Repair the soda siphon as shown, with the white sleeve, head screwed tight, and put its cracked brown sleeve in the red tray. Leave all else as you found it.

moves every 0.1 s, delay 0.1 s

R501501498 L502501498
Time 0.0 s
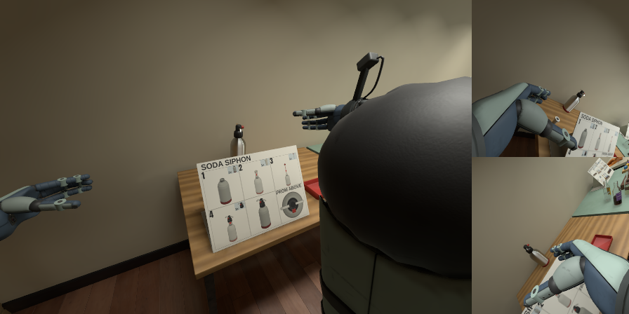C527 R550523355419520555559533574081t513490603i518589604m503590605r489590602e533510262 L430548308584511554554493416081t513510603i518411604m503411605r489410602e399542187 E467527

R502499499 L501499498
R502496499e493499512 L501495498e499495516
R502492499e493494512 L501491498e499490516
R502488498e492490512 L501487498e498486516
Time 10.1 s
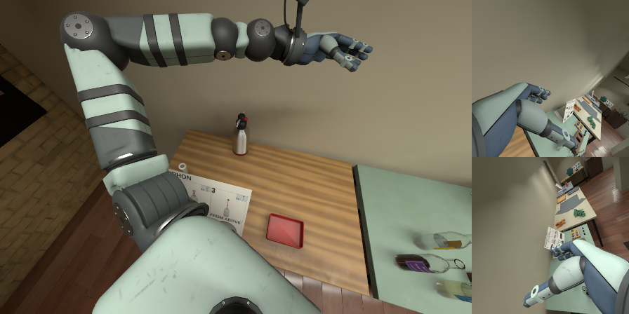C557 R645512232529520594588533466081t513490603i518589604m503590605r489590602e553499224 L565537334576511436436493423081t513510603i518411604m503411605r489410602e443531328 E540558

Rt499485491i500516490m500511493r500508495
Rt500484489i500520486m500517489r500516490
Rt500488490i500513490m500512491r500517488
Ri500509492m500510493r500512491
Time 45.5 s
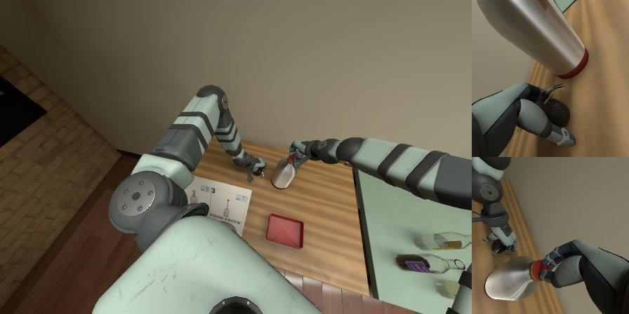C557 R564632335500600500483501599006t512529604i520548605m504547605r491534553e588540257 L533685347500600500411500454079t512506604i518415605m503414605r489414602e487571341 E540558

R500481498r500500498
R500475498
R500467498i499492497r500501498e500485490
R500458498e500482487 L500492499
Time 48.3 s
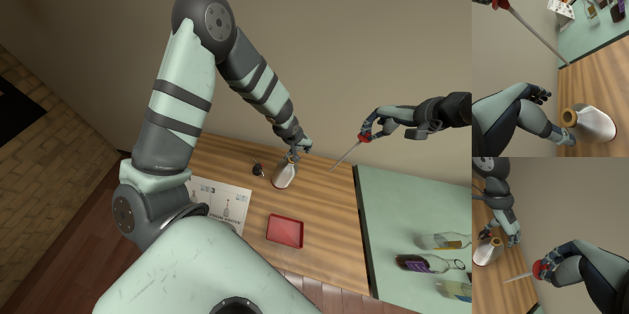C557 R597582322500600500483500599005t512530604i521548605m504546605r491536546e596519228 L563623334500600500407500464079t512506604i518415605m503414605r489414602e493522320 E540558

L501522502t500489500i500510500m500510500r500510500
L500523501t500489500i500510500m500511500r500511500e508519511
L499519500t500489500i500511500m500511500r500511500
L499513499t500489500i500511500m500511500r500511500
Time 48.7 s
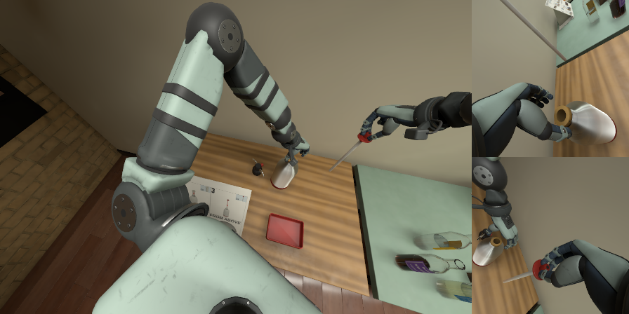C557 R597582322500600500483500599005t512530604i521548605m504546605r491536546e596519228 L563631335500600500407500464058t513495605i518426605m503424605r489425602e496528323 E540558

L499507499t500489500i500511500m500511500r500511500
Lt500490500i500511500m500511500r500511500
Lt500503500i500505500m500511500
Li500501500m500505500r500505500
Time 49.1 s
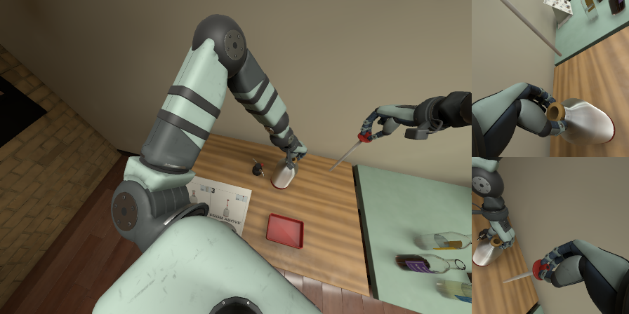C557 R597582322500600500483500599005t512530604i521548605m504546605r491536546e596519228 L563635335500600500407500464034t512485605i518439605m503438605r489439602e497531324 E540558

Rt502513495i497490496m501495498 Lt500495499i500503499m500500499r500504500
Lt501484498i500506499m500499499
L499496498t501487498i500506499m501501499
L499490499t501490499m501503499
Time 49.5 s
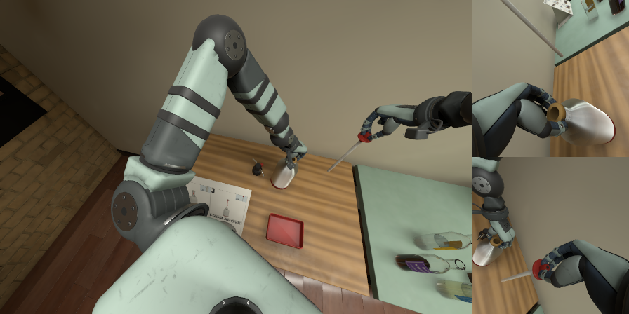C557 R597582322500600500483500599005t512529604i521548605m505546605r491536546e596519228 L563635335500600500407500464033t512486605i518441605m503440605r489445602e497531324 E540558

Rt502512496i498491497m500497498 L500483499t501490498i499508498m500505498
Rt502510497i498493497m500498499 L500476500t501488498i499509498
L499469499
L499463499t501487498
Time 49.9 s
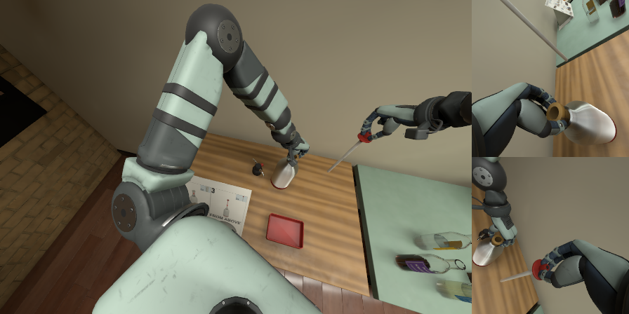C557 R597582322500600500483500599006t512529604i521548605m506547605r491536546e596519228 L563629335500600500407500464032t513485604i518441605m503441605r489445602e495526322 E540558

L499464495t501486497i500509498
L498470488t501484497i500510498m501505499
L497480479t501482496i500511497
L496490472i499511497
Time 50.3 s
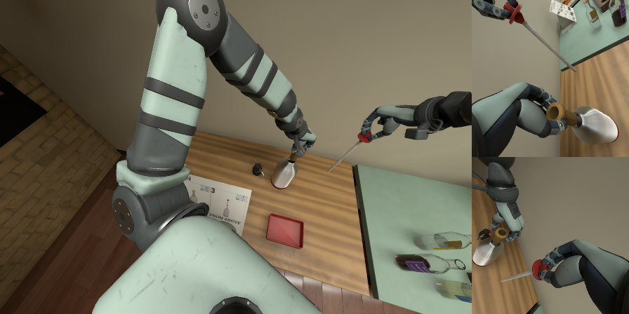C557 R597582322500600500483500599006t513529604i520548605m506547605r491536546e596519228 L563614333500600500407500464031t513485604i518441605m503441605r489445602e489517317 E540558

L496497471500505499500
L495501473499511499500m500506498
L495504476498515499500
L494508477498517499500
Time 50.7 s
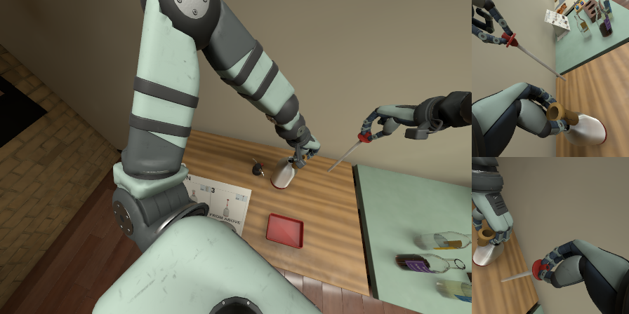C557 R597582322500600500483500599006t513529604i520548605m506547605r491536546e596519228 L562612322501600500404501471031t513484604i518441605m503441605r489445602e488514314 E540558

L493512477498518499500
L493514477499518499500
L493516475499518499500
L493519473499518499500
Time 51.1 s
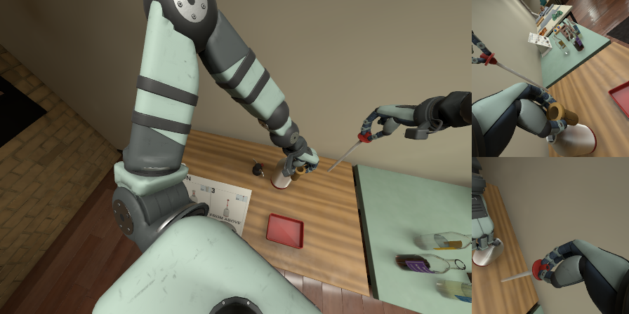C557 R597582322500600500483500599006t513529604i520548605m506547605r491536546e596519228 L560617312502600497400502497031t513484604i518441605m503441605r489445602e487517317 E540558

L494522472499518499500
L494525471499518499500
L495527469500518499500
L496529467501518499500
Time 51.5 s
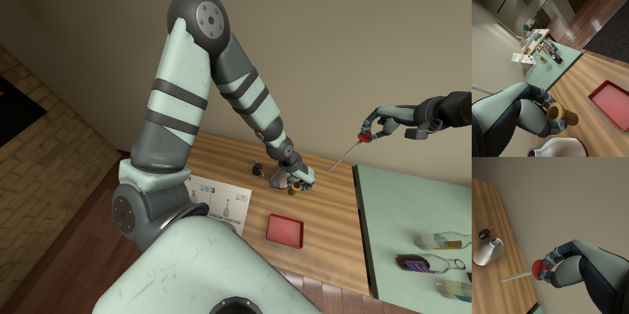C557 R597582322500600500483500599006t513529604i520548605m506547605r491536546e596519228 L557627300502600496403503523031t513484604i518441605m503441605r489445602e491524322 E540558

L496531465501518500500
L497533465501518500500
L498535466501518500500
L498537469501517500500
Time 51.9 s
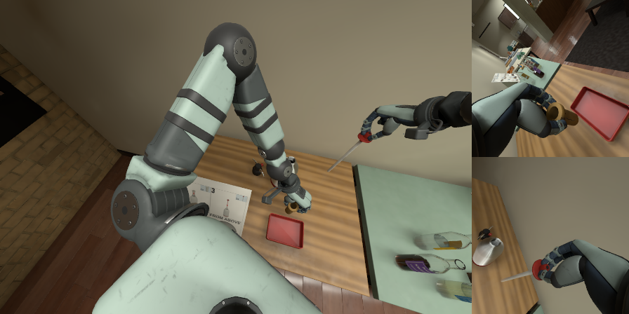C557 R597582322500600500483500599006t513529604i520548605m506547605r491536546e596519228 L556640286502600497412503548031t513484604i518441605m503441605r489445602e503534323 E540558

L498539474502517500500
L497540480502517500500
L498538487502513500500e518536497
L498534494501508501500
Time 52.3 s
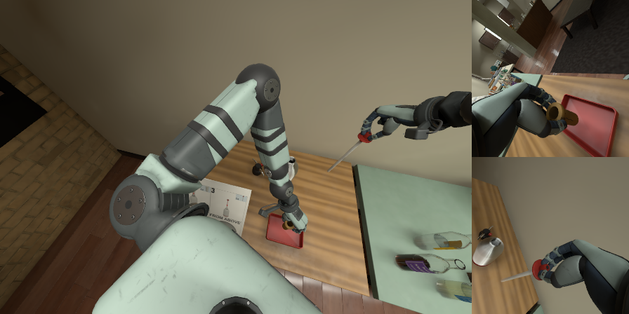C557 R597582322500600500483500599006t513529604i520548605m506547605r491536546e596519228 L556657275501600499428501569031t513484604i518441605m503441605r489445602e516549321 E540558

L498528499
L499522500
L499516500
L499511500
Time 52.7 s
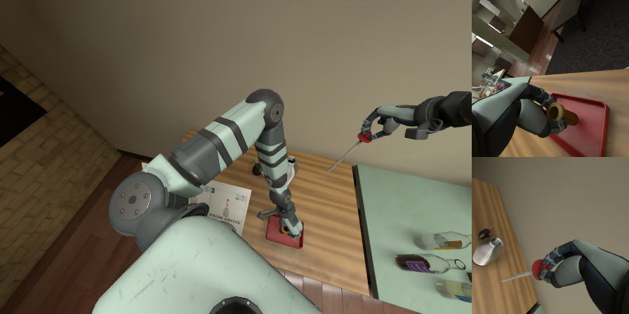C557 R597582322500600500483500599006t513529604i520548605m506547605r491536546e596519228 L555670274499600500433500574031t513484604i518441605m503441605r489445602e520561320 E540558

L499506499
Lm501505499
hold
hold
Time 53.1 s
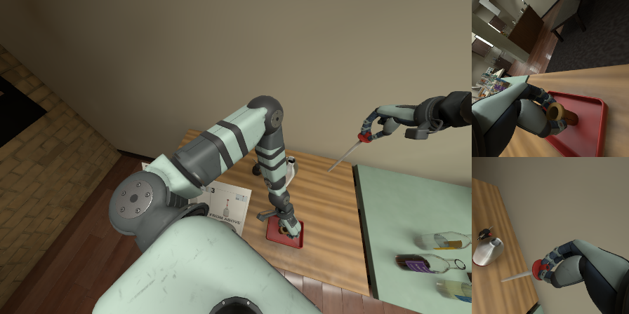C557 R597582322500600500483500599006t513529604i520548605m506547605r491536546e596519228 L555673274500600500433500574031t513484604i518441605m503441605r489445602e520564320 E540558

hold
hold
L499500500
L498500501
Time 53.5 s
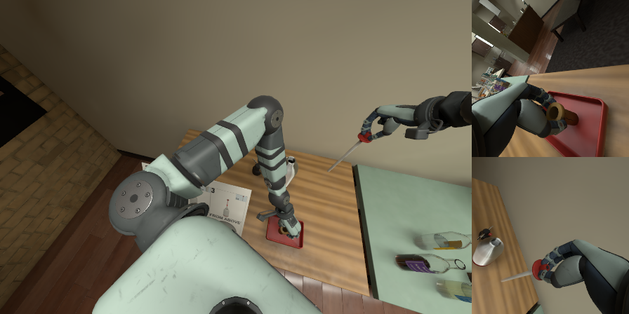C557 R597582322500600500483500599006t513529604i520548605m506547605r491536546e596519228 L555673274500600500433500574031t513484604i518441605m503441605r489445602e520564320 E540558

hold
hold
Lt501484497
Lt500492499i500505499m500502500
Lt500501500i500499500m500499500
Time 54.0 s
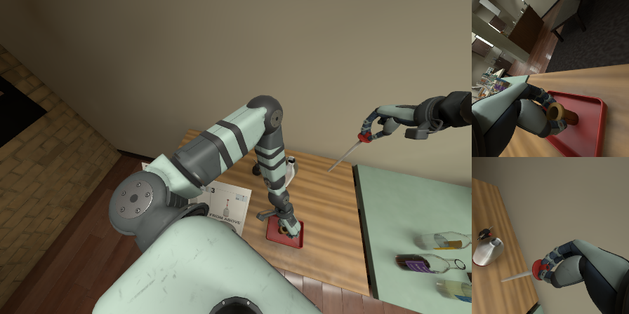C557 R597582322500600500483500599006t513529604i520548605m506547605r491536546e596519228 L555673274500600500433500574031t513484604i518441605m503441605r489445602e520564321 E540558

Lr500499500
Rt503510497i498493498m499496498 Lm500499500
Lt500501500i500499500m500499500r500498500
L499498499i500499500m500498500r500497500
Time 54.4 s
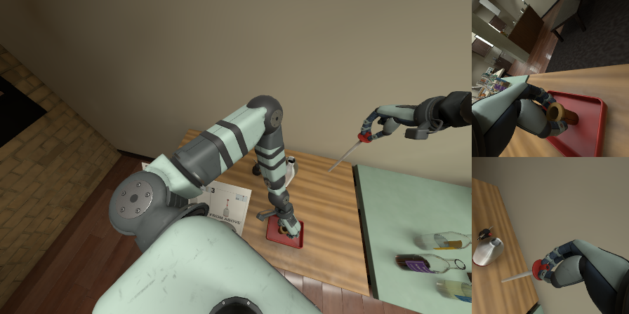C557 R597582322500600500483500599006t513529604i520549605m505547605r491536546e596519228 L555673274500600500432500574035t513486604i518439605m503439605r489444602e520564321 E540558

L499490499t500505500i500494500m500494500r500494500
L500480500t500507500i500491500m500491500r500489500
Rt500511497i499492497 L501470503499501501500t500509500i500489500m500489500r500488500
L501464506497502503500t500510500i500489500m500489500r500486500
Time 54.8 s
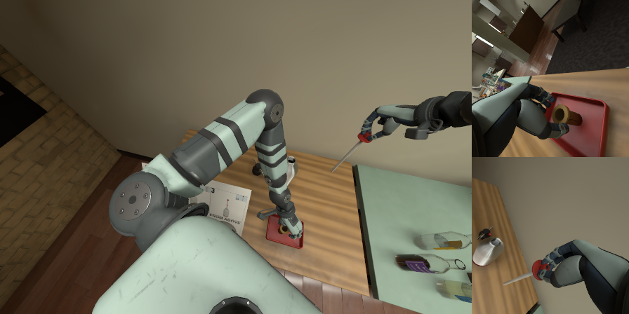C557 R597582322500600500483500599006t514529604i520549606m505546605r491536546e596519228 L555667274499600500433500574047t512492605i518432605m503432605r489436602e519560321 E540558

Rt500511496 L501460515495502504500t500511500i500489500m500489500r500485500
Rt500512496i498492497 L501459525495501505500t500511500i500489500m500489500r500485500
L497466536495501506500i500492500m500491500
L491476544495500506500
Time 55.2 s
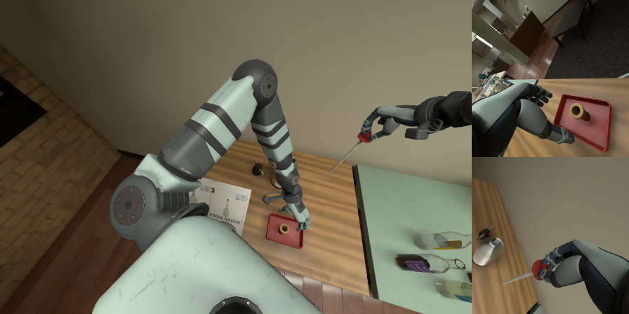C557 R597582322500600500483500599006t513529604i520548605m505546605r491536546e596519228 L556651282493600493434501576075t512505605i518417606m503418606r489417603e513546322 E540558

L484487547496499505500
Ri498491497 L477496547498498503500e473501519
Rt500513496 L471503544499498502500e472504519
L466507541499498502500
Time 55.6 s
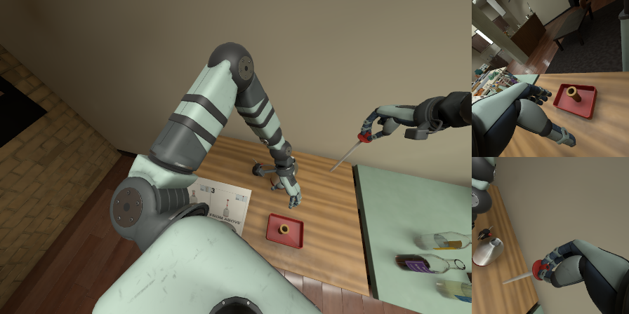C557 R597582322500600500483500599006t513529604i520549606m505546605r491536546e596520228 L548647302488599488433500574079t512507604i518415606m503414606r489415602e501542328 E540558

Rm500496498 L462509537500497502500
Rt501513495 L460509533500497501500
Ri499490496 L458509529501497501500
L456510527501496501500
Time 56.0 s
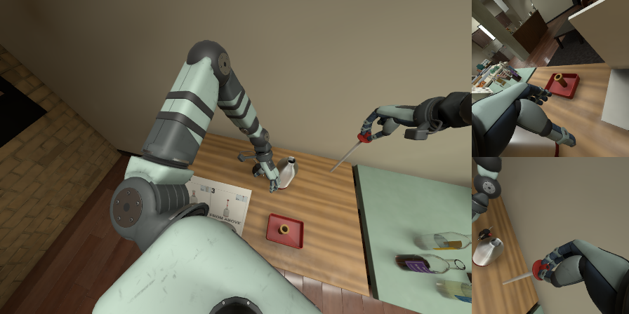C557 R597582322500600500483500599005t513530604i520549606m505546605r491536546e596519228 L532650317486598487430500572079t512507604i518415606m503414606r489415602e490543335 E540558

L454510525501496500500
L452510523501496500500
L451509520502496500500
L451508518502496500500
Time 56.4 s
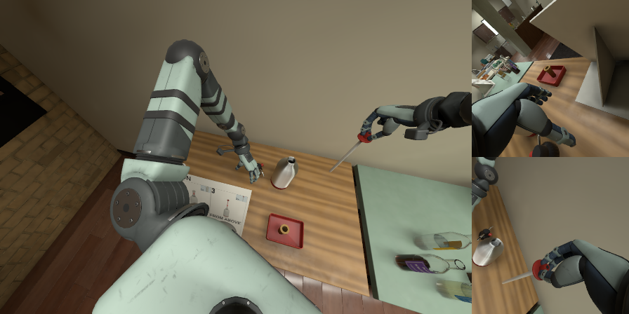C557 R597582322500600500483500599005t513529604i521548605m505546605r491536546e596519228 L512655328487598487426499567079t512507604i518415606m503414606r489415602e478544338 E540558

L451507517502496499500
L450507516502495499500
L449507514502495499500e466506501
L448506513503495499500
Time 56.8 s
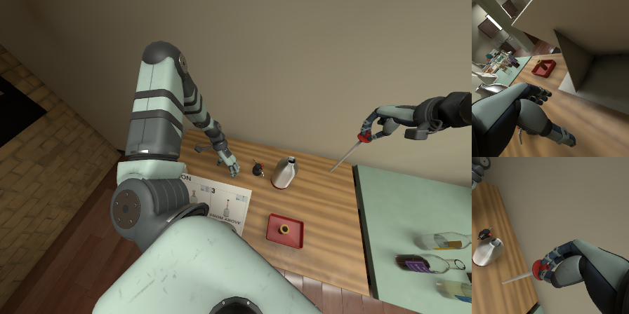C557 R597582322500600500483500599005t513529604i521548605m505546605r491536546e597520228 L491659335489599489421498562079t512507604i518415606m503414606r489415602e465545339 E540558

L448505512503495499500
L449504511503494499500
L448504511503494498500
L448504510503494498500
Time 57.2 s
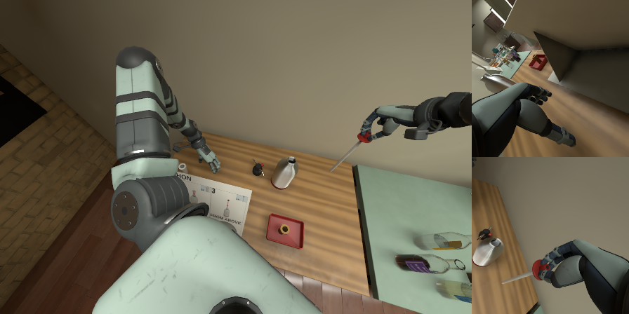C557 R597582322500600500483500599005t513529604i521548605m505546605r491536546e597520228 L469661341492599492417498555079t512507604i518415606m503414606r489415602e451547338 E540558

L448503509503494498500
L448502509504493497500
L453500509504493497500
L460500507503493497500
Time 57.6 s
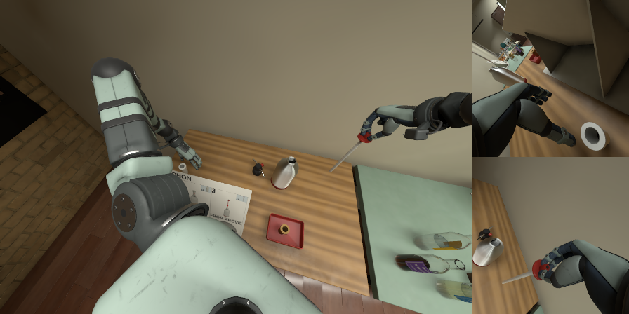C557 R598582322500600500483500599005t513529604i521548605m505546605r491536546e597520228 L447663345497600497411499547079t512507604i518415606m503414606r489415602e437551334 E540558

L470499505503495498500
L479499503502496499500
L489499502
L497499500501499500500
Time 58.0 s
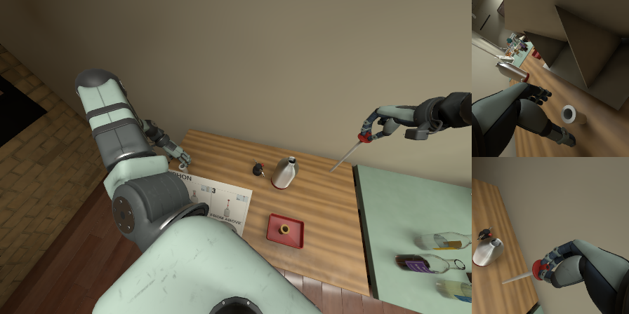C557 R598582322500600500483500599005t513529604i521548605m505546605r491536546e597520228 L435663348500600499408500540079t512507604i518415606m503414606r489415602e428554330 E540558

hold
hold
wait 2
Ri497490496
L501499498
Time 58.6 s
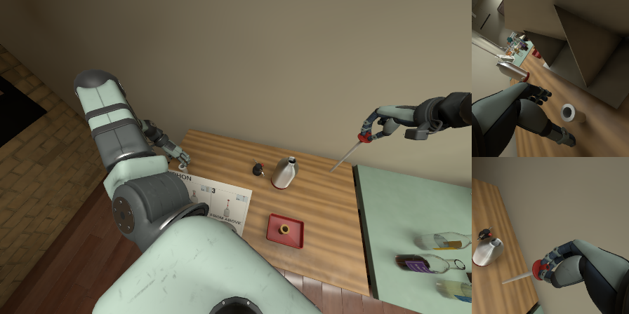C557 R598582322500600500483500599005t513529604i521548605m505546605r491536546e597520228 L435663348500600500408500540079t512507604i518415606m503414606r489415602e427555330 E540558

hold
hold
hold
L503509496t500496500i500502500m500503500r500503500
L506519494t500493500i500506500m500506500r500506500
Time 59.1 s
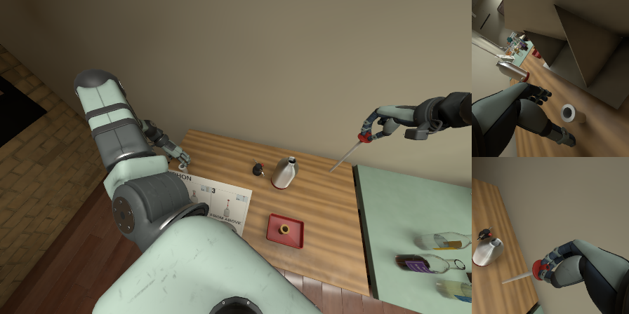C557 R598582322500600500483500599005t513529604i520548605m505546605r491536546e597520228 L435663348500600500408500540079t512507604i518415606m503414606r489415602e427555330 E540558

L505523495t500490500i500508500m500509500r500509500
L503521497t500490500i500510500m500510500r500510500
L502517498t500489500i500510500m500511500r500511500
L501511498t500489500i500510500m500511500r500511500
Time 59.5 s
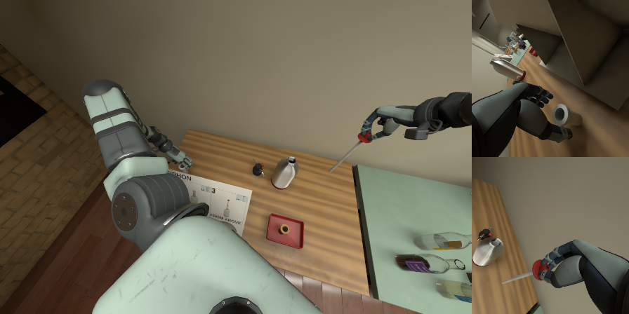C557 R598582322500600500483500599005t513529604i520548605m505546605r491536546e597520228 L437672346500600500408500540060t513497605i518424606m503423606r489424602e426562330 E540558

L500505499t500489500i500510500m500511500r500511500
Lt500490500i500510500m500511500r500511500
Lt500490500i500510500m500511500r500511500
Lt500497500i500502500m500506500r500506500
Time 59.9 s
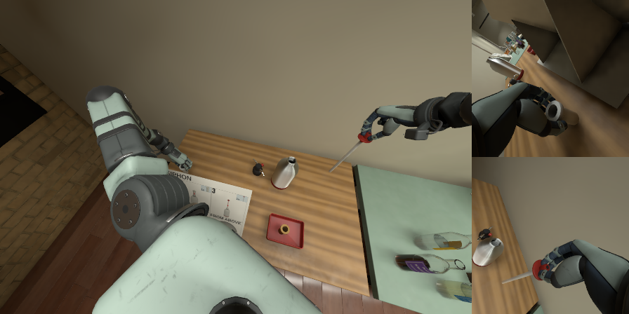C557 R598582322500600500483500599005t513529604i520548605m505546605r491536546e597520228 L437675346500600500408500540035t512484605i518437606m503437606r489438602e425565330 E540558

Lt501497499i499504499m500501499r500505500
L500498498t501489497i499507498m501502498
L500493498t501481495i499511497m501504498e499495499
L501486499t501480495i500512497e501488499
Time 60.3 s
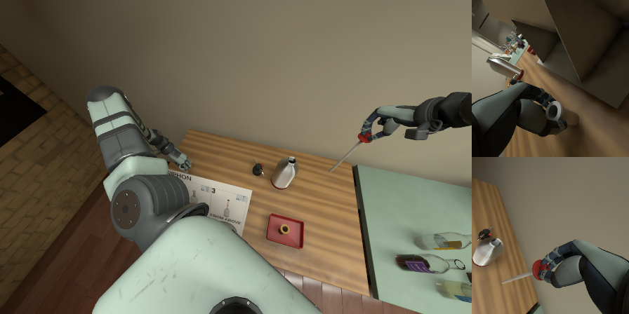C557 R598582322500600500483500599005t513529604i520548605m505546605r491536546e597520228 L437675346500600500408500540032t513484605i518439606m503440605r489445602e425564330 E540558

L502479499499501500500i500513497m500506498
L504472499m500507498r500501500
L512466501497500499500i499513497
L522462503496499499500t502484496
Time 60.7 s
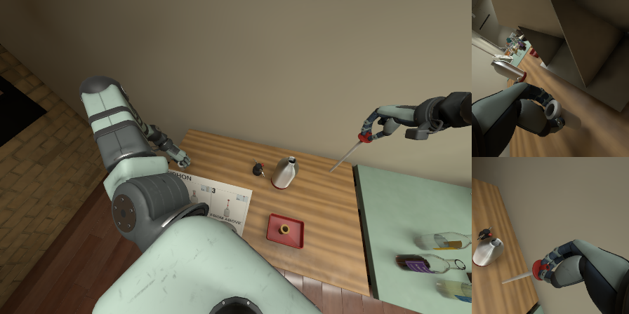C557 R598582322500600500483500599005t513529604i520548605m505546605r491536546e597520228 L438667346500600499409500541027t512480604i518440605m503441605r489446602e427557330 E540558

L533464506496499499500
L540467508496498500500
L545472508497496500500
L547475507498495500500
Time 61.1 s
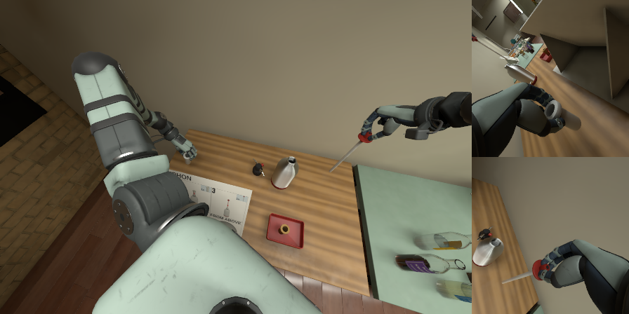C557 R598582322500600500483500599005t513529604i520548605m505546605r491536546e597520228 L451652349501600493408504539027t512480604i518441605m503442605r489447602e434545331 E540558

L548477505498495500500e512484498
L549478503499495500500e511485498
L549478500499494500500
L549479497499492500500
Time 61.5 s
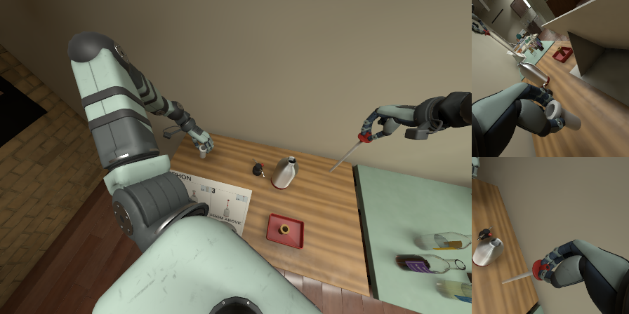C557 R598582322500600500483500599005t513529604i520548605m505546605r491536546e597520228 L471643352501600491405504532027t512480604i518441605m503442605r489447602e439537330 E540558

L549479495500492501500
L549479493501492501500
L549479490501491500500
L549479489501490500500
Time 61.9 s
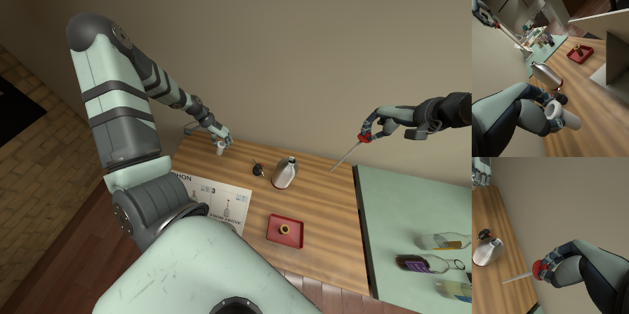C557 R598582322500600500483500599005t513529604i520548605m505546605r491536546e597520228 L492634351501600490402503521027t512480604i518441605m503442605r489447602e446530328 E540558

L548479487501489500500
L547479485501489501500
L548480484502489501500
L548481484502488501500
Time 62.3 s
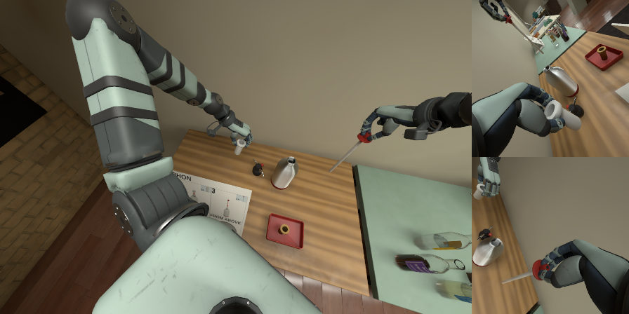C557 R597582322500600500483500599005t513529604i520548605m505546605r491536546e597520228 L513625346501600492400502505027t512480604i518441605m503442605r489447602e454523325 E540558

L548482483502486500500
L548483482503485500500
L549486483504485501500
L549488485503485501500
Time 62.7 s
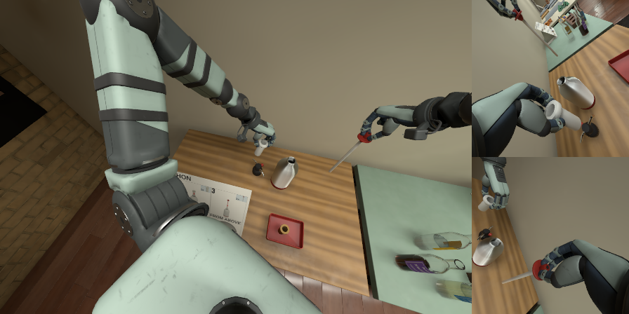C557 R597582322500600500483500599005t513529604i520548605m505546605r491536546e597520228 L533618340501600495401500485027t512480604i518441605m503442605r489447602e467516321 E540558

L545492488503486500500
L540496491503489500500
L535501494502494500500
L530504496
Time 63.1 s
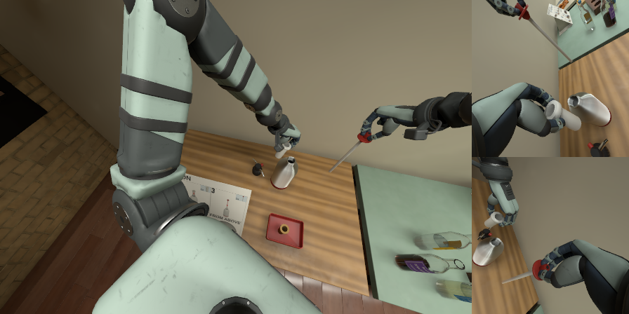C557 R597582322500600500483500599005t513529604i520548605m505546605r491536546e596520228 L552615336500600500406500466027t512480604i518441605m503442605r489447602e485513313 E540558

L521507497
L513508498
Rt500513496i497489496 L506505499
hold
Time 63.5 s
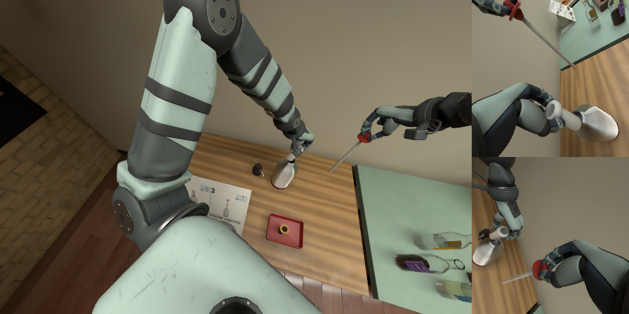C557 R597582322500600500483500599005t513529604i520548605m505546605r491536546e596520228 L563617335500600500406500465027t512480604i518441605m503442605r489447602e494516312 E540558

hold
hold
Lt503483496m500505499
hold
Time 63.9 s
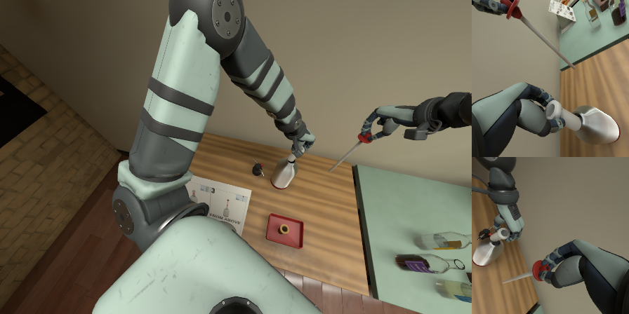C557 R597582322500600500483500599006t511529604i519547605m505546605r491536546e596520228 L563618335500600500406500465027t512480604i518441605m503442605r489447602e495517312 E540558

Rt503514495i499491496m500497499 L498500500
hold
hold
hold
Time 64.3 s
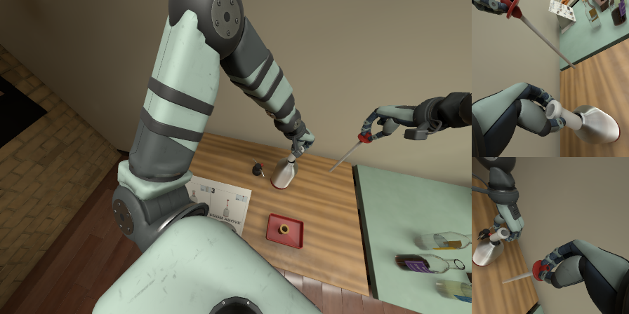C557 R597582322500600500483500599006t511529604i519547605m505547605r491536546e596520228 L563618335500600500406500465027t513480604i518441605m503442605r489447602e495517312 E540558

L496501498503500493500
L494503496506500487500
L492504495508500484500e488509517
L492504496508500485500
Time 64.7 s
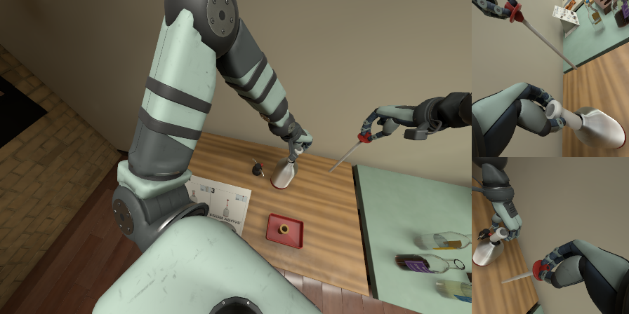C557 R597582322500600500483500599005t511529604i520548605m505547605r491536546e596520228 L562619334509599505407510465027t513480604i518441605m503442605r489447602e493517315 E540558

L494505496506500488500
L496506497505500491500
L498508498
L499510499
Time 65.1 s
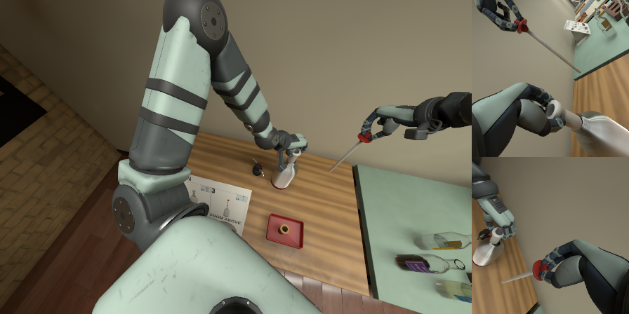C557 R597582322500600500483500599005t511529604i520548605m505547605r491536546e597520228 L561621333527595514411530467027t513480604i518441605m503442605r489447602e490522321 E540558

Rt504513496i498490496m500495498 L499516499t501484496
L498523498
L500525499t501486496i500513497m501505499r500502500
L500526499
